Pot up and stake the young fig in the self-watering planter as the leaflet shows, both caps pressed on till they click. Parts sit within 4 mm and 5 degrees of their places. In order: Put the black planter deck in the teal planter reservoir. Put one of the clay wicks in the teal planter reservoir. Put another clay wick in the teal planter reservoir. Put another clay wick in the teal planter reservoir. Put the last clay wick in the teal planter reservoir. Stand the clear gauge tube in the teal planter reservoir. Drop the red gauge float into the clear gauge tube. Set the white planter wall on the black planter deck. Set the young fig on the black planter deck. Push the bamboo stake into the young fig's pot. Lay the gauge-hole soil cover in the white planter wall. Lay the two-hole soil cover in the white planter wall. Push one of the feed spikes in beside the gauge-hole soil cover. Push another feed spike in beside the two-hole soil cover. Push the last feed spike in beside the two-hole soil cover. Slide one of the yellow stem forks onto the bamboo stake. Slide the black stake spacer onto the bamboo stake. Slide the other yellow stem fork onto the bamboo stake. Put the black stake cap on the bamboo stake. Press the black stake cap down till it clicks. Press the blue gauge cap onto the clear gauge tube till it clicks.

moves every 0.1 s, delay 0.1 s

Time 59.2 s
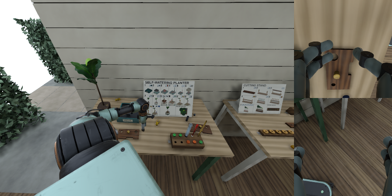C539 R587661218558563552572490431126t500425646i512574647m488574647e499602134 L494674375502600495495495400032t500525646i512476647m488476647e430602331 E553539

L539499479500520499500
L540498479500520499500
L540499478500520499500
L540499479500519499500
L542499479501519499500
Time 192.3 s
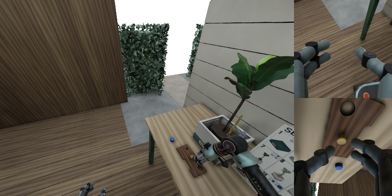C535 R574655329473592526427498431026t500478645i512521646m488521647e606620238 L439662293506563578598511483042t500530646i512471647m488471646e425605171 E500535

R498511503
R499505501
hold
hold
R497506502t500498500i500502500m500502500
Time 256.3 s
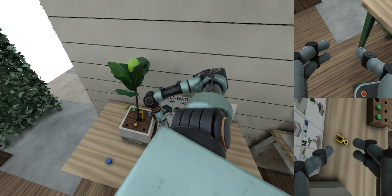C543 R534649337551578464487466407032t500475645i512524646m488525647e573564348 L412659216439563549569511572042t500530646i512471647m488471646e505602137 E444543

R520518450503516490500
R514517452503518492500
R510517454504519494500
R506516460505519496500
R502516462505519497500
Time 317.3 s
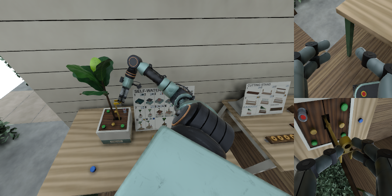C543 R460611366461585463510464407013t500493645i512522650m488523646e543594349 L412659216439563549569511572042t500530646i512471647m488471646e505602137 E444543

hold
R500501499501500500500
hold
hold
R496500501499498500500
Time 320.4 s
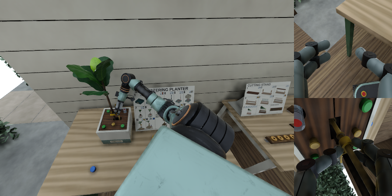C543 R448639367462584461513463408013t500493645i512522650m488523646e528609339 L412659216439563549569511572042t500530646i512471647m488471646e505602137 E444543

hold
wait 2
Rt500498500i500493498
Rt500501500i500499500
Rt500499500i500502500m500502500
R500500499t500498500i500503500m500503500
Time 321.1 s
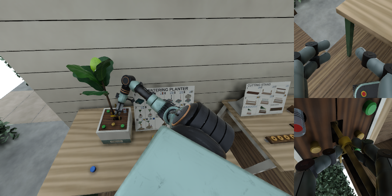C543 R448641366462584461513463408015t500491645i512522650m488523646e528610338 L412659216439563549569511572042t500530646i512471647m488471646e505602137 E444543

R503494498t500496499i500504499m500505500
R507488497t500487500i500505498m500508500
R512485495500501501500t500486500i500503498
R516486491500502501500i500499498m500502500
R519488486500503502500m500498500
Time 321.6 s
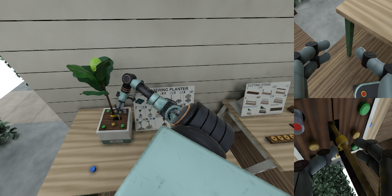C543 R451637365462584461512463408032t500480645i512527648m488531647e533608340 L412659216439563549569511572042t500530646i512471647m488471646e505602137 E444543

R520491482500504502500i500497499m500495500
R517497480500502501500m500494500
R512503480499499500500m500494500
R510509482499496499500
R511511486499495498500m500498500
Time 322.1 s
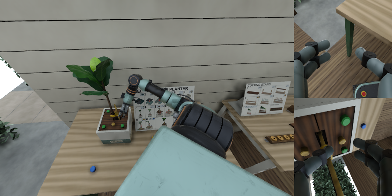C543 R459633357459583463510464407032t500475645i512524647m488526647e551602341 L412659216439563549569511572042t500530646i512471647m488471646e505602137 E444543

R508508491
hold
hold
hold
hold
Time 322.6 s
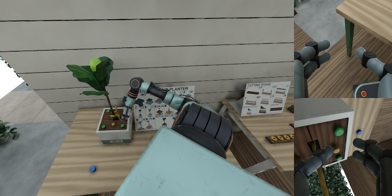C543 R463636353462584461513463408032t500475645i512524647m488524646e554602340 L412659216439563549569511572042t500530646i512471647m488471646e505602137 E444543

B493501500
B481504500
B466506501
B453508501
B444510501
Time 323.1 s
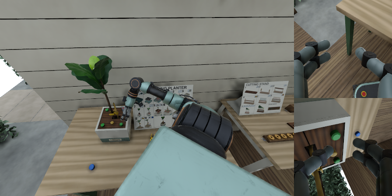C543 R463637352462584460513462408032t500475645i512524647m488524646e556602338 L413659215440563549569511572042t500530646i512471647m488471646e507602135 E444543

B439511501
B437511501
B440511501
B444510501
B455508501
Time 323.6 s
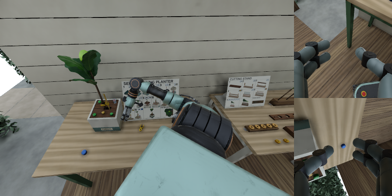C543 R463636353462584461513463408032t500475645i512524647m488524646e554602340 L412659216439563549569511572042t500530646i512471647m488471646e505602137 E444543

B465506501
B478504500
hold
hold
hold
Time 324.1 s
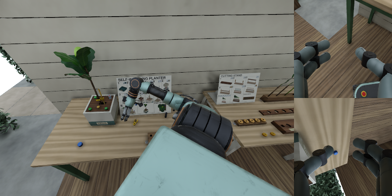C543 R462636353462584461513463408032t500475645i512524647m488524646e553602341 L412659216439562549569511572042t500530646i512471647m488471646e504602138 E444543

hold
hold
R506508500501498497500
R510518503501496493500
R514526505502494490500
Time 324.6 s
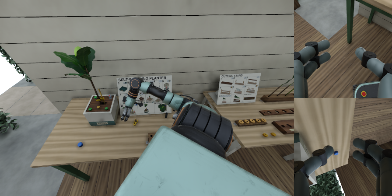C543 R463637354464585461513463408032t500475645i512524647m488524646e553603340 L412659216439563549569511572042t500530646i512471647m488471646e505602137 E444543

R519529506504493488500
R525533506506492487500
R529535506508492487500
R531536506509491486500
R532536508510491485500
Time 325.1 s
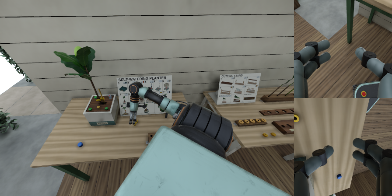C543 R475653357487593465518467407031t500475645i512524647m488524646e549609335 L412659216439563549569511572042t500530646i512471647m488471646e505602137 E444543

R530533508511492486500
R530531507512492487500
R532529507512492486500
R531525508512492486500
R530523509512492486500
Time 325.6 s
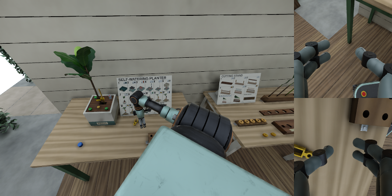C543 R492670361515597483525480405031t500475645i512524647m488524646e549615327 L412659216439563549569511572042t500530646i512471647m488471646e505602137 E444543

R530520509512493486500
R529517510511494486500
R529513511511494485500
R528510513510494484500
R527507514509495484500
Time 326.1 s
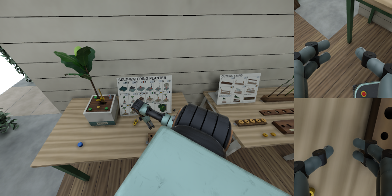C543 R508679367540592506534491406031t500475645i512524647m488524646e550620319 L412659216439563549569511572042t500530646i512471647m488471646e505602137 E444543

R525505515509495483500
R523503516508495483500
R521502518508495482500
R519502518507494483500
R517503517507494483500
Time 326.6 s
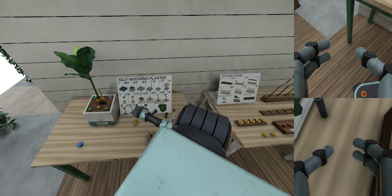C543 R522681376563574522540494408031t500475645i512524647m488524646e546624315 L412659216439563549569511572042t500530646i512471647m488471646e505602137 E444543

R515503517508493483500
R513504515510492484500
R512505513511492486500
R510506510510492488500
R508505507510492490500
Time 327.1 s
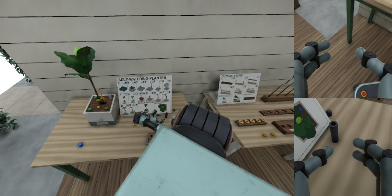C543 R530681385577548541549495413031t500475645i512524647m488524646e540627311 L412659216439563549569511572042t500530646i512471647m488471646e505602137 E444543

R506505505509493492500
R506504504508495494500
R508504505505497497500
R511505507
R508504506501499500500
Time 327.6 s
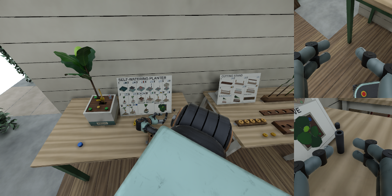C543 R533683389578532554557499418031t500475645i512524647m488524646e538628308 L412659216439563549569511572042t500530646i512471647m488471646e505602137 E444543

hold
R500501499
hold
R501501500
R503502506
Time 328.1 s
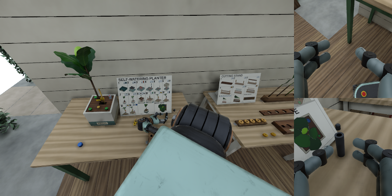C543 R536684390577531555558500419031t500475645i512524647m488524646e539628308 L412659216439563549569511572042t500530646i512471647m488471646e505602137 E444543

R506504511
R509505513
R512505512
R511505509
R508504506
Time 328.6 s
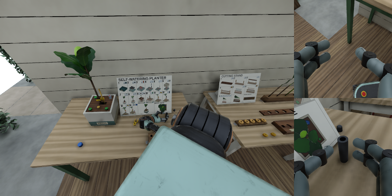C543 R539685395577531555558500418031t500475645i512524647m488524646e539627311 L412659216439563549569511572042t500530646i512471647m488471646e505602137 E444543

R505503503
hold
hold
hold
Rt500504500i500495500m500495500
hold
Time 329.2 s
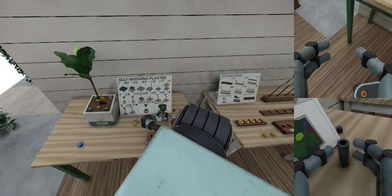C543 R541686397577531555558500419031t500476645i512524647m488524646e539626313 L412659216439563549569511572042t500530646i512471647m488471646e505602137 E444543

Ri500495500m500495500
Rt500504501i500495500m500495500
Ri500495500m500495500
Rt500504500i500495500m500495500
Rt500506500i500494500m500495500
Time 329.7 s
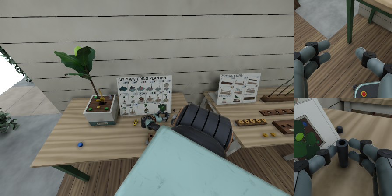C543 R541686397577531555558500419018t500481646i512516647m488516647e539626313 L412659216439563549569511572042t500530646i512471647m488471646e505602137 E444543

Rt500501500i500494500m500499500
Rt500503499i500498499m500498499
Rt500509496i500494497m500493497
Rt500515494i500491496m500489496
Rt500516493i500489495m500488495
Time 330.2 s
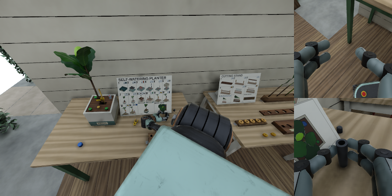C543 R541686397577531555558500419013t500483646i512513647m488514646e539626313 L412659216439563549569511572042t500530646i512471647m488471646e505602137 E444543

Ri500489495
hold
hold
R500495500
R500489500
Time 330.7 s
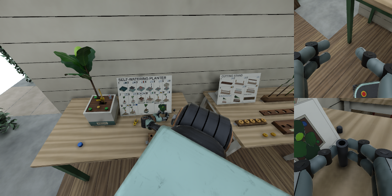C543 R541686396577531555558500419012t500484645i512513646m488514646e539626313 L412659216439563549569511572042t500530646i512471647m488471646e505602137 E444543

R501484499
R501482497501501501500
R502482493502503504500
R503484488503505507500
R503488482505507509500
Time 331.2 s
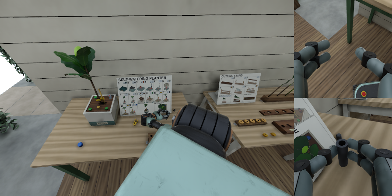C543 R542677394577533554556504417012t500484645i512513646m488514646e546625312 L412659216439563549569511572042t500530646i512471647m488471646e505602137 E444543

R502490479506508511500
R500494475506509514500
R499495474505510515500
R497497473505510515500
R494498473505510516500
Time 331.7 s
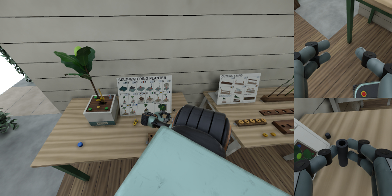C543 R542673382576547546539524411012t500484645i512513646m488514646e557622310 L412659216439563549569511572042t500530646i512471647m488471646e505602137 E444543

R492500473505510516500
R491500472505510516500
R490500473504510516500
R489500474504511516500
R487500474503511516500
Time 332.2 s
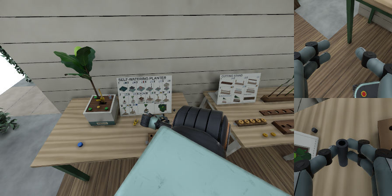C543 R537673368567564538514539409012t500484645i512513646m488514646e565619308 L412659216439563549569511572042t500530646i512471647m488471646e505602137 E444543

R486500475503511515500
R486499476503511515500
R485500476503512515500
R484500477503512515500
R483499478502513515500
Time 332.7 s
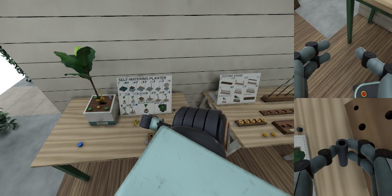C543 R530673355554579530484545412012t500484645i512513646m488514646e570617306 L412659216439563549569511572042t500530646i512471647m488471646e505602137 E444543

R483498480502513514500
R483498481502513514500
R482499482502513514500
R482498484501513514500
R481498484501514513500
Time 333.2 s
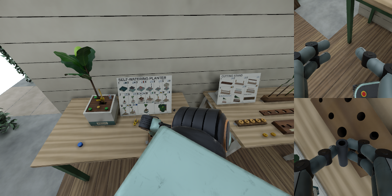C543 R520672344538590523453540421012t500484645i512513646m488514646e572616304 L412659216439563549569511572042t500530646i512471647m488471646e505602137 E444543

R481497486501514513500
R480497487501515513500
R481497488500515512500
R480496489500515513500
R479496490500515513500
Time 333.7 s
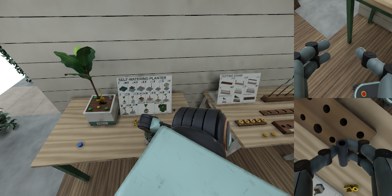C543 R510670337522596516426527438012t500484645i512513646m488514646e573616304 L412659216439563549569511572042t500530646i512471647m488471646e505602137 E444543

R480496491500515512500
R479496492499515512500
R479495493499516511500
R479495495499516511500
R479494496499515511500
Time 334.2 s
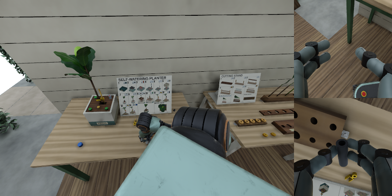C543 R499667333505599512408510461012t500484645i512513646m488514646e572616304 L412659216439563549569511572042t500530646i512471647m488471646e505602137 E444543

R478494497498516512500
R478494498498516511500
R479494499498516511500
R478493500498516511500
R479493502497516511500
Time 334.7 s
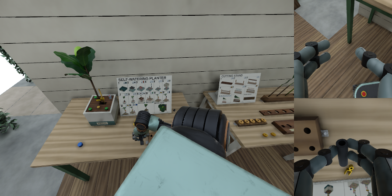C543 R487663332488599510401490489012t500484645i512513646m488514646e570618305 L412659216439563549569511572042t500530646i512471647m488471646e505602137 E444543

R478493503497516511500
R479493504497515510500
R478492504497516511500
R478491505497516511500
R478491506497516510500
